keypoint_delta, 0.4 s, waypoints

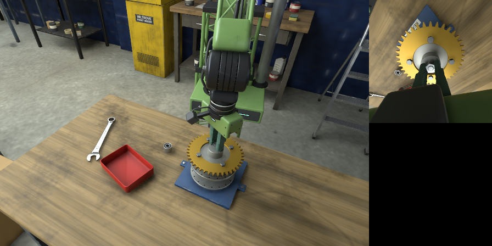R 99 483 468, 0 100 0, 53 0 -85, 18. Camera 617, 1 64 77, 100 -1 0

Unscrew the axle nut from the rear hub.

R499501500492499512507500487
